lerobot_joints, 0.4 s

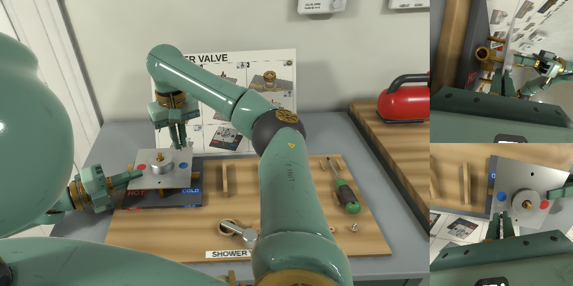R joints 98 12 -75 66 129 -130 -104, 589 -74 128, -1 -2 -100, -41 91 -1, 8. L joints 52 44 -66 105 -19 12 -22, 529 32 77, 42 -91 -1, 0 0 100, 4. Torso joints 268. Base. Camera -15 -179 599, 78 2 -62, -1 -100 -5
{"right_j1.pos": 98.2, "right_j2.pos": 11.7, "right_j3.pos": -75.4, "right_j4.pos": 65.6, "right_j5.pos": 128.6, "right_j6.pos": -129.7, "right_j7.pos": -104.5, "right_grip.pos": 7, "left_j1.pos": 52.2, "left_j2.pos": 44.4, "left_j3.pos": -66.4, "left_j4.pos": 105.1, "left_j5.pos": -19.4, "left_j6.pos": 12.4, "left_j7.pos": -21.9, "left_grip.pos": 3, "t1.pos": 267.9, "forward.pos": 0.0, "left.pos": 0.0, "turn_left.pos": 0.0}

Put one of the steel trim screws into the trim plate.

{"right_j1.pos": 96.8, "right_j2.pos": -1.7, "right_j3.pos": -70.6, "right_j4.pos": 45.6, "right_j5.pos": 118.3, "right_j6.pos": -127.5, "right_j7.pos": -124.4, "right_grip.pos": 0, "left_j1.pos": 52.2, "left_j2.pos": 44.4, "left_j3.pos": -66.4, "left_j4.pos": 105.2, "left_j5.pos": -19.4, "left_j6.pos": 12.3, "left_j7.pos": -21.8, "left_grip.pos": 0, "t1.pos": 267.9, "forward.pos": 0.0, "left.pos": 0.0, "turn_left.pos": 0.0}
